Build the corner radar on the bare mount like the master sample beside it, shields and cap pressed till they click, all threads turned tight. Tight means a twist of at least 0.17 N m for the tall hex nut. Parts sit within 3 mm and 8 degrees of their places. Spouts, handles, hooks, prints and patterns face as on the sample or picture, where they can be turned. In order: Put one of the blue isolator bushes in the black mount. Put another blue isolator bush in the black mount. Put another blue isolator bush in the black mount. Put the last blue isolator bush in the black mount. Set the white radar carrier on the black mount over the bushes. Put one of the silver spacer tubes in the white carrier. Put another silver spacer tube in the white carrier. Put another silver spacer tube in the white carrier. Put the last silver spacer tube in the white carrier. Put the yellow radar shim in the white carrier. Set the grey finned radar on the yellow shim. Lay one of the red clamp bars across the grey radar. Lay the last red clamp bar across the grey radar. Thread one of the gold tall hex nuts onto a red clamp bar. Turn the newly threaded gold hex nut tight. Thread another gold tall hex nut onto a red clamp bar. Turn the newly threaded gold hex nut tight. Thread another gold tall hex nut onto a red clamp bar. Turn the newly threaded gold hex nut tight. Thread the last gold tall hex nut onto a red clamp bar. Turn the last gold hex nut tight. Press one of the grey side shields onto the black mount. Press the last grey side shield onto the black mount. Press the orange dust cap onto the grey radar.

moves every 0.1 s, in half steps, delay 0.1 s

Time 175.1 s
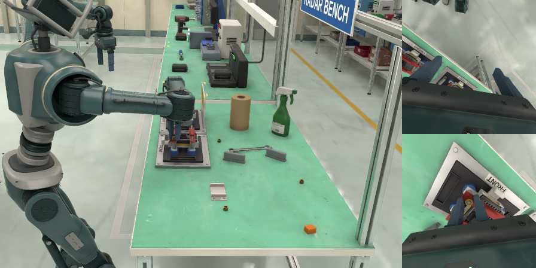C522 R478669642500600501421500562014e486608566 L404615697499600499447500585110e331555715

hold
R500500500500528500500
R500500500500574500500
R500500500500606500500
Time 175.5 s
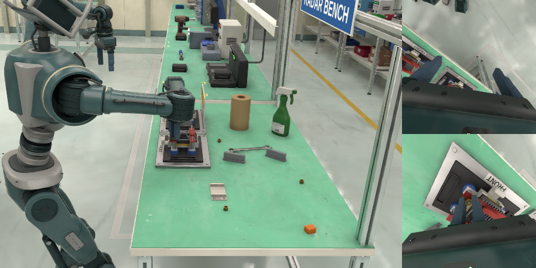C522 R478669642500600501431500573013e486609566 L404615697499600499447500585110e331555715

R500500500500618500500
R500500500500618500500
R500500500501618502500e500500500
R502500499501620502500
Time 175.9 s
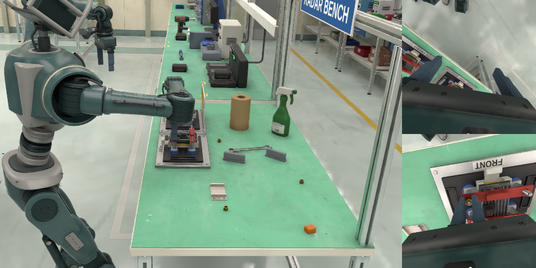C522 R478669642501600500510500600013e486610566 L404615697499600499447500585110e331555715

R502500499501620502500
R502500499503592501500
R500500500502548499500
hold
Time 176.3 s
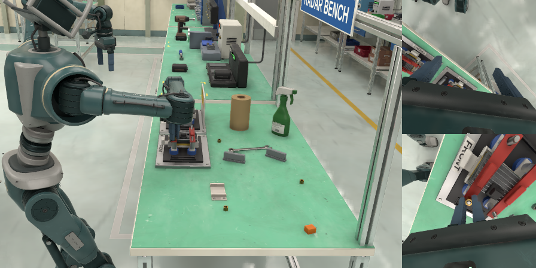C522 R478669642500600500573500568013e486611566 L403615697499600499447500585110e331555715

hold
hold
R502500499500548500500
R502500499502596499500
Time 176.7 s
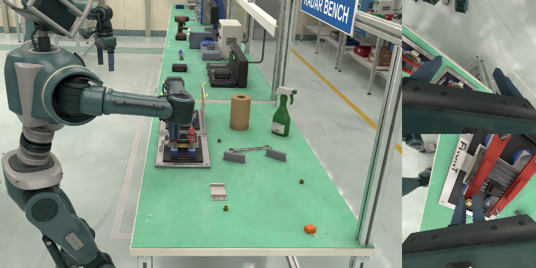C522 R478669642500600500577500563013e486611566 L404615697499600499447500585110e331555715

R502500499502616499500
R500500500502620499500
R500500500502620499500
R500500500502618499500
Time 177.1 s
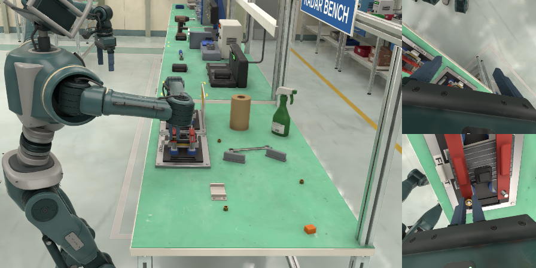C522 R478669642500600500599500484013e485613566 L404615697499600499447500585110e331555715

R500500500502620499500
R500500500502612499500
R500500500502570499500
R500500500502526499500
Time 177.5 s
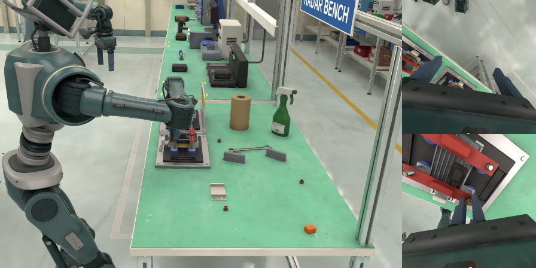C522 R478669642500600500556500417013e485615566 L404615697499600499447500585110e331555715

hold
hold
R500500500502548499500
R500500500502596499500e500500500
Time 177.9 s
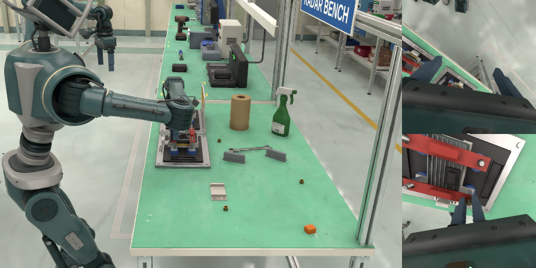C522 R478669642500600500549500413013e485616566 L404615697499600499447500585110e331555715

R500500500502616499500
R500500500502618499500
R500500500502620499500
R500500500502620499500
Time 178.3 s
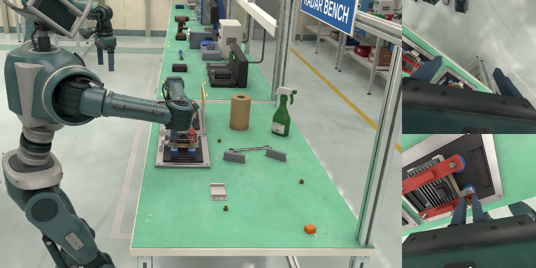C522 R478669642500600500468500405013e484617566 L404615697499600499447500585110e331555715

R500500500502618499500
R501500502502610499500
R501498502502572499500
hold
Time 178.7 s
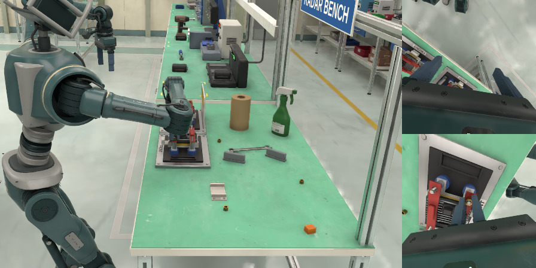C522 R478669642500600499409500458013e484620567 L404615697499600500447500585110e331555715

R500498500502504499500
hold
R500498500502500499510
hold
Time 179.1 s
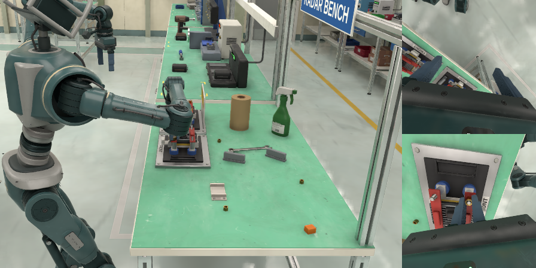C522 R478669642500600500407500463013e484620566 L404615697499600499447500585110e331555715

hold
hold
R502502499500492500500
R500502500500452500500
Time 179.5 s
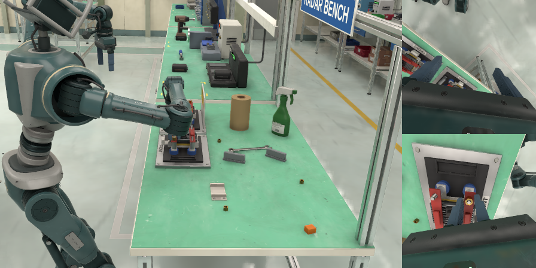C522 R478669642500600500408500461023e484620566 L404615697499600500447500585110e331555715

R500500500500408500500
R500500500500386500500
R500500500499380498500
R500500500499380498500
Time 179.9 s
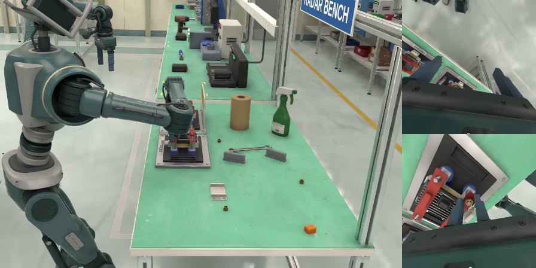C522 R478669642500600501460501408023e484618566 L404615697499600500447500585110e331555715

R500500500498382501500
R499500498498382501500
R500500500500380500500
R500500500500382500500
